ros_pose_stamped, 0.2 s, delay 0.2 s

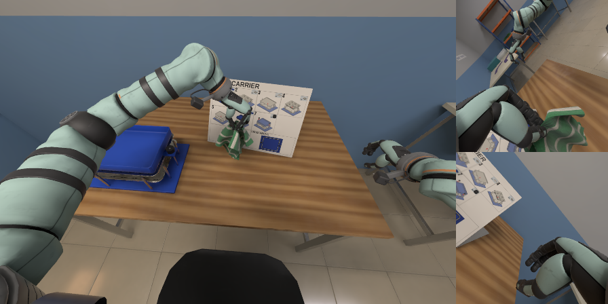R 436 -391 211, 34 -7 -94, 92 -18 34, 24, tips 13 21 105, 18 58 105, 3 58 105. L 498 -3 258, 0 -2 -100, 6 100 -2, 0, tips 13 -22 104, 17 -34 102, 5 -34 103. Base. Head 4 44. Camera 139 4 582, 62 5 -78, 7 -100 -1
right_pose: {position: {x: 0.4363, y: -0.3908, z: 0.2108}, orientation: {x: 0.761, y: 0.625, z: 0.111, w: 0.135}}
right_gripper: {position: 0.0243}
right_thumb: {thumb_x: 0.0126, thumb_y: 0.0209, thumb_z: 0.1045}
right_index: {index_x: 0.0178, index_y: 0.0578, index_z: 0.1052}
right_middle: {middle_x: 0.0033, middle_y: 0.0577, middle_z: 0.1053}
left_pose: {position: {x: 0.4979, y: -0.0032, z: 0.2576}, orientation: {x: 0.028, y: 1.000, z: -0.012, w: 0.000}}
left_gripper: {position: 0.0000}
left_thumb: {thumb_x: 0.0129, thumb_y: -0.0224, thumb_z: 0.1038}
left_index: {index_x: 0.0169, index_y: -0.0340, index_z: 0.1024}
left_middle: {middle_x: 0.0050, middle_y: -0.0344, middle_z: 0.1029}
base: {forward: 0.0000, left: 0.0000, turn_left: 0.000}
head: {pan: 0.071, tilt: 0.769}

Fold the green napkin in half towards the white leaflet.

right_pose: {position: {x: 0.4364, y: -0.3908, z: 0.2107}, orientation: {x: 0.761, y: 0.625, z: 0.111, w: 0.135}}
right_thumb: {thumb_x: 0.0126, thumb_y: 0.0211, thumb_z: 0.1043}
right_index: {index_x: 0.0178, index_y: 0.0584, index_z: 0.1055}
right_middle: {middle_x: 0.0032, middle_y: 0.0579, middle_z: 0.1054}
left_pose: {position: {x: 0.4977, y: -0.0037, z: 0.2832}, orientation: {x: 0.028, y: 1.000, z: -0.012, w: -0.001}}
left_thumb: {thumb_x: 0.0148, thumb_y: -0.0408, thumb_z: 0.0981}
left_index: {index_x: 0.0152, index_y: -0.0247, index_z: 0.0973}
left_middle: {middle_x: 0.0038, middle_y: -0.0312, middle_z: 0.1009}
head: {pan: 0.068, tilt: 0.769}
